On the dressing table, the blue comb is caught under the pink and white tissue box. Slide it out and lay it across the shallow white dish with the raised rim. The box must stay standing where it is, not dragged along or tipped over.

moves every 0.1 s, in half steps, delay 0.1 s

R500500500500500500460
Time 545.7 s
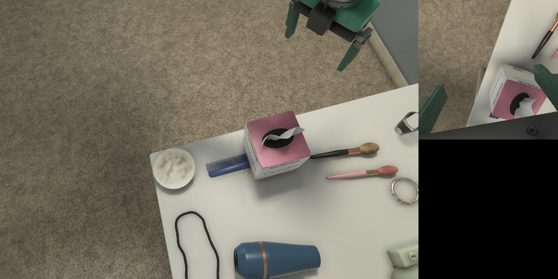C570 R547613331504600500572497431110e464565362

R496498496502502496500
R488496488504504490500
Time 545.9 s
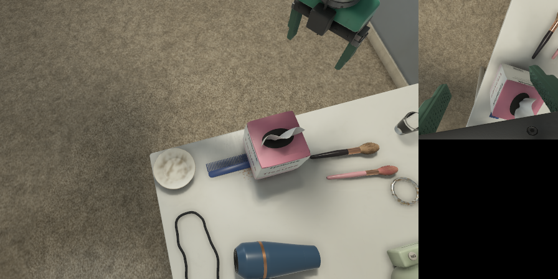C570 R547613331505600501572497431078e464565362

R473494475507508476500
R457490459513514462500
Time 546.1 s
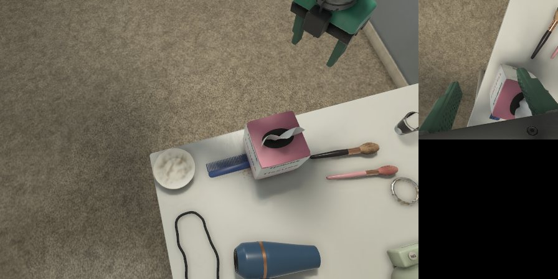C570 R545613329511599502570494429070e460567363

R439484443519520450500
R429478433523524444500
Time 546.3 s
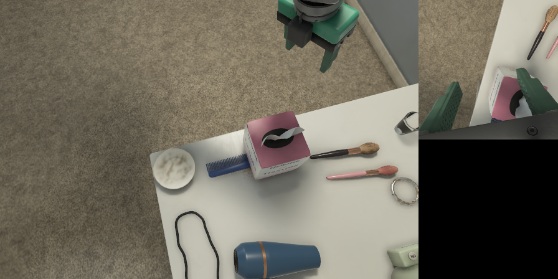C570 R539611323527596507564487424070e452570367

R422476428527524443500e435526535
R416474424527524447500e448510521
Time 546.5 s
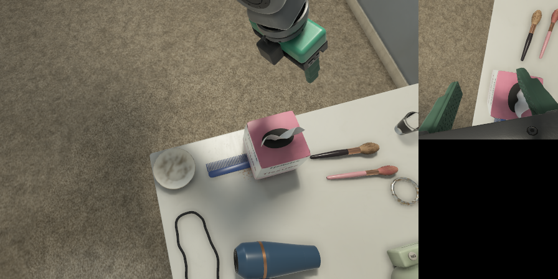C570 R532609317546588512555483418070e446574371

R414474420527522455500e462494503
R414474424525522465500e474480489
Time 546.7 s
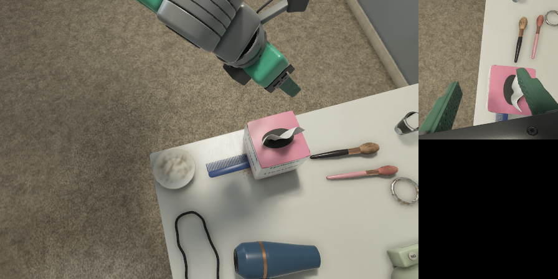C570 R523606309560578516545483413070e442573372

R412476422526520477500e481466472
R408478422522520490500e485454462
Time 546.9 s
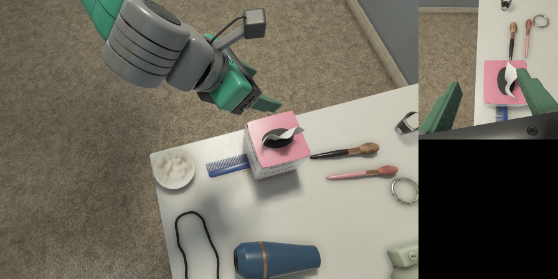C570 R515604301568571518538487408070e440570370

R412482424520518498500
R421484434516516502500
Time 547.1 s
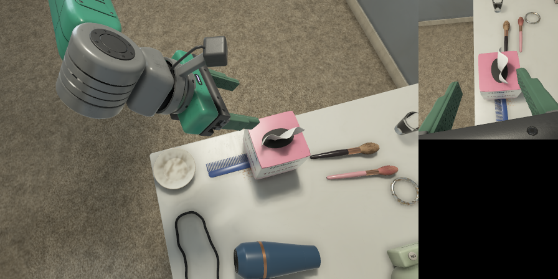C570 R506602294571568519532493405070e439565365

R441488449512512504500
R459490465508508504500
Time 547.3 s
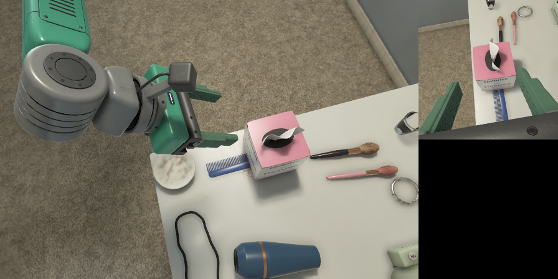C570 R500601288571568519528498404070e439560362

R478494480
R492498492502502502500
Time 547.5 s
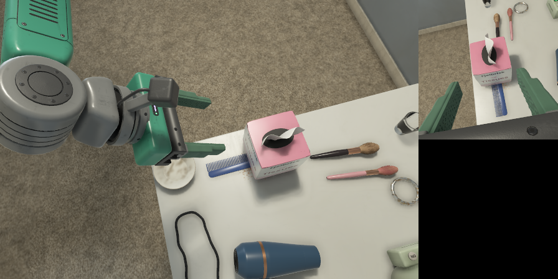C570 R497600286571568519526500403070e439558360

R498502500
hold
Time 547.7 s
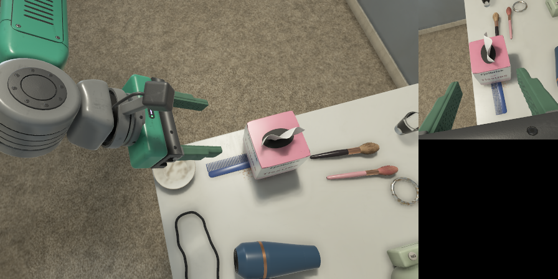C570 R497600286571568519526500403070e439557360

hold
hold
R500506500
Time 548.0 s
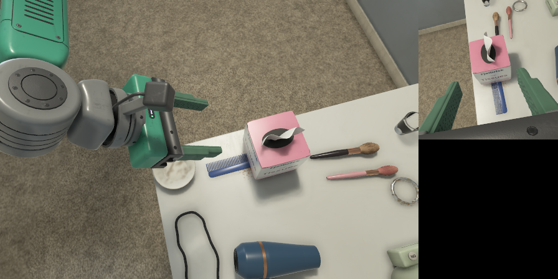C570 R497600286570568519526500403070e439558360

R500514500e498514500
R502526500e498526500
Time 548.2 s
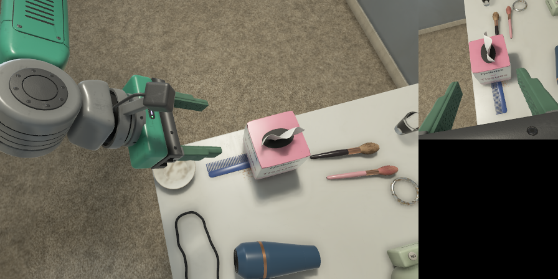C570 R497601286570568519526500403070e439558360

R500536500e496540500
R500544500e498546500
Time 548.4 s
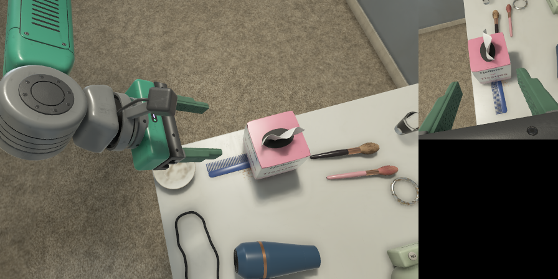C570 R497605286570569519526500403070e439562360

R500552500e500550500
R500560500e504550500
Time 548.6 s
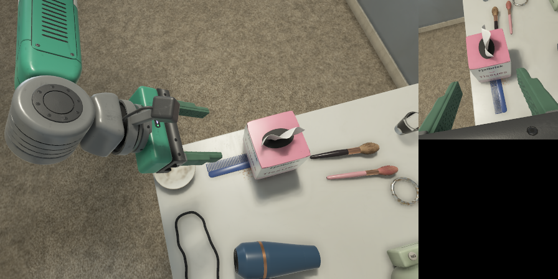C570 R497610286570569519526500403070e439567360

R500556500e504548500
R500550500e502546500
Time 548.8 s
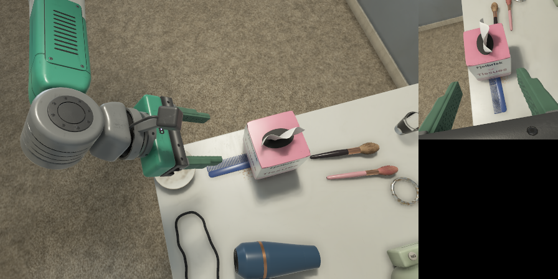C570 R497616286570568519526500403070e439571360

R500544500e500546500
R500546500e500546500
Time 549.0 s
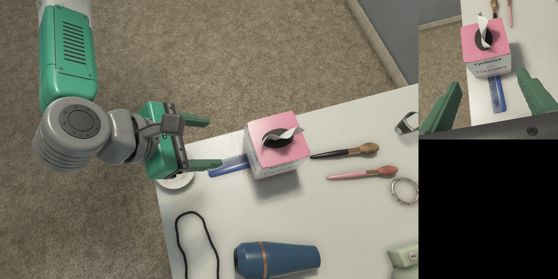C570 R497620286570568519526500403070e440576360

R500546500e500546500
R500546500e500546500
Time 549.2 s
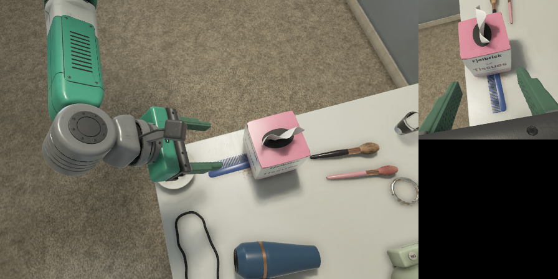C570 R497625286570568519526500403070e440580360

R500546500e500546500
R500544500e498544500
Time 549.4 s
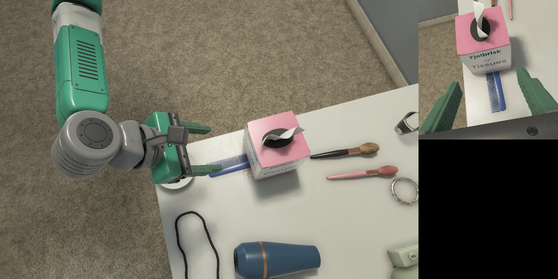C570 R497629286570568519526500403070e440585360

R500546500e500546500
R500544500e500546500
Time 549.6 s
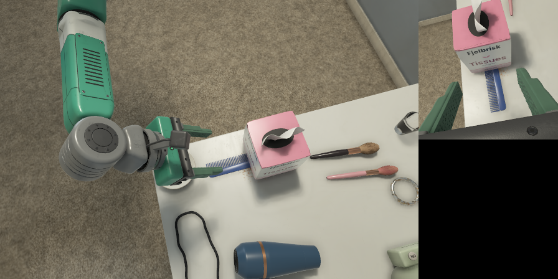C570 R497633286570569519526500403070e439589360

R500546500e500546500
R500544500e498546500
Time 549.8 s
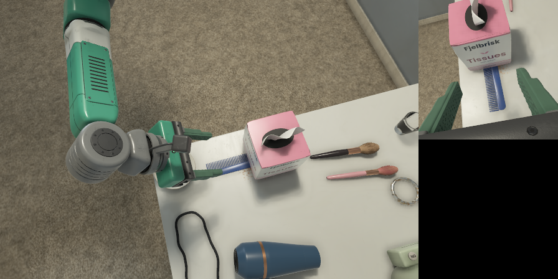C570 R497638286570568519526500403070e440594360

R500544498e498546500
R500546500e500548500
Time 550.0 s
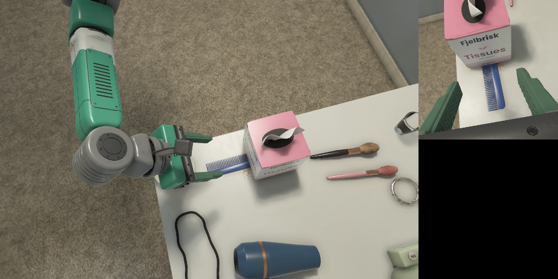C570 R497642286570568519526500403070e439598360

R500548500e500548500
R500548500e500548500
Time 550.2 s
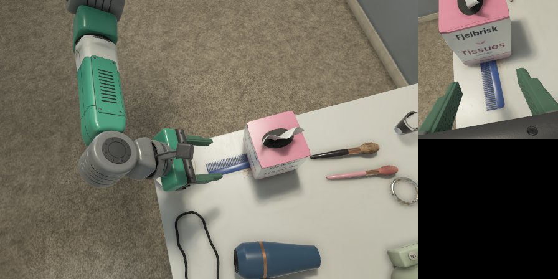C570 R497647286570568519526500403070e439603360

R500548500e500550500
R500548500e500550500
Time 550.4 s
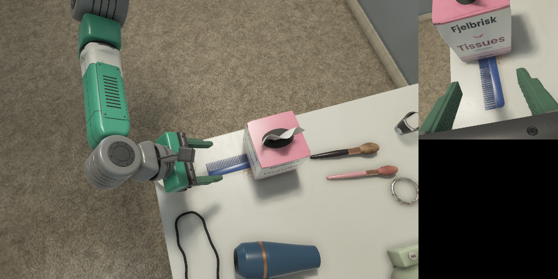C570 R497652286570568519526500403070e439608360

R500550500e500550500
R500546500e498550500
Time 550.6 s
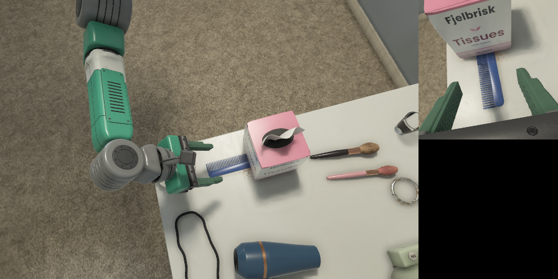C570 R497656286570568519526500403070e439612360

R500536500e496548500
R500526500e498534500
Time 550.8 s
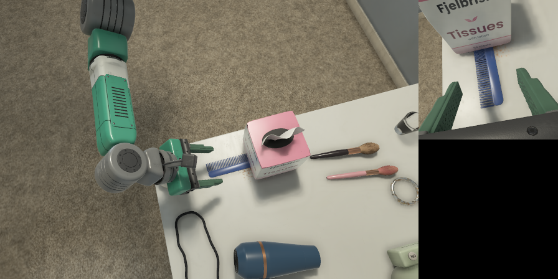C570 R497660286570568519526500403070e439617360

R500514500e500518500
hold
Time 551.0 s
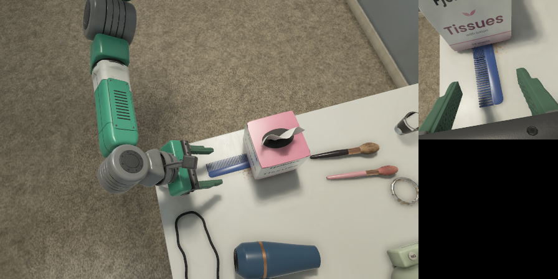C570 R497662286570568519526500403070e439619360

R500502500
hold
hold
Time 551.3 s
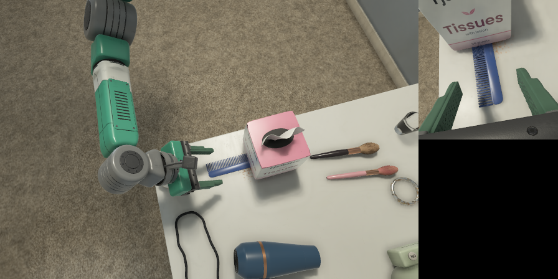C570 R497662286570568519526500403070e439619360

hold
R512508506500500500490
R526514511
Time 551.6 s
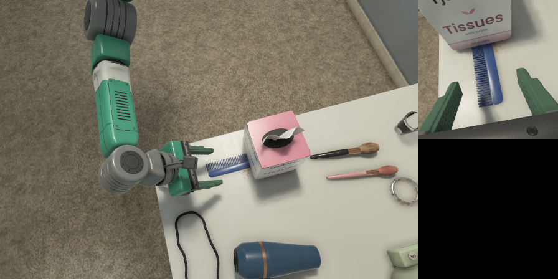C570 R497662286570568519526500403064e439620360

R542528519
R546538521500500498500
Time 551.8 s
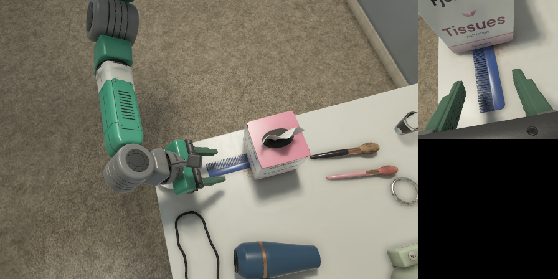C570 R501665288570569519526500403060e440622361

R540544517
R526542511
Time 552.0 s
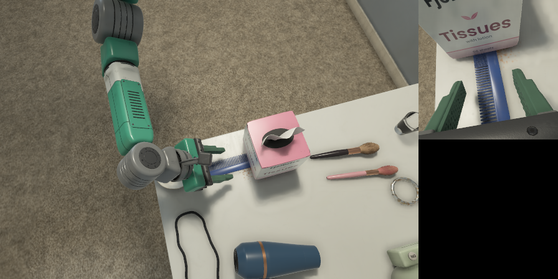C570 R505669290571568519526500403060e442624362

R512532504
R506524502
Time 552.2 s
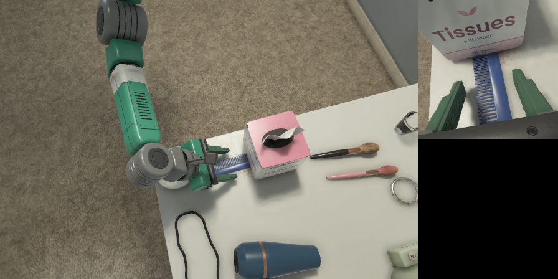C570 R507672290571568519526500403060e444625363

R502516500
R500512500
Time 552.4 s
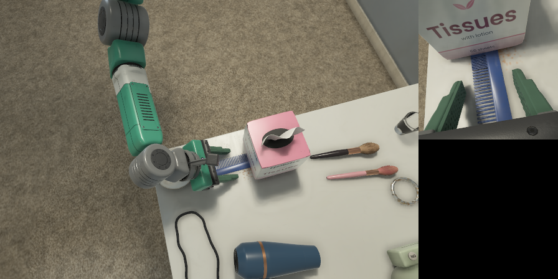C570 R507674290571568519526500403060e444626363

hold
hold
R500506500498500502495
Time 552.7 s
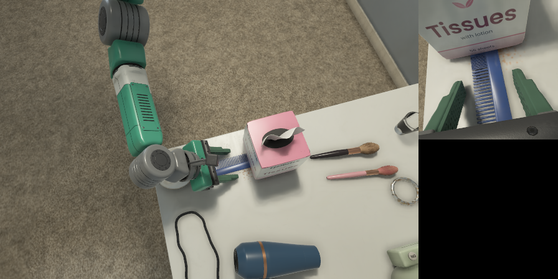C570 R507674290571567519526500403060e444625363

R500502500
R500502500498500502495
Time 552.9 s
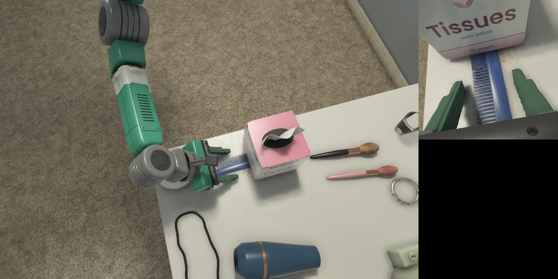C570 R507674290571568519526500403056e444626363

R500502500500500500495
hold
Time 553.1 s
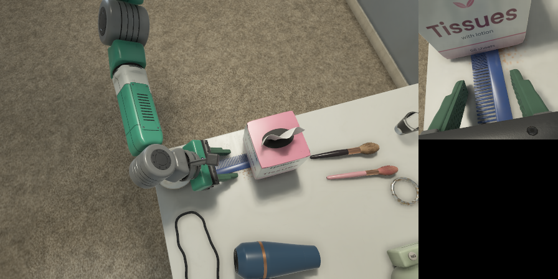C570 R507674290571568519526500403051e444626363

R500502498500500500495
hold
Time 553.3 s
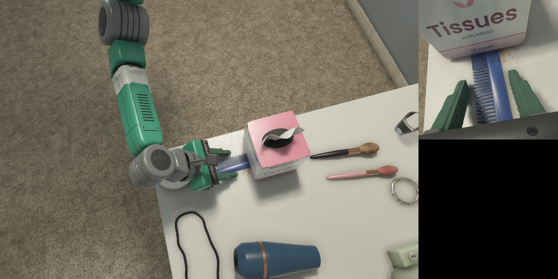C570 R507674290571567519526500403046e444626363

R500502500498500502495
hold
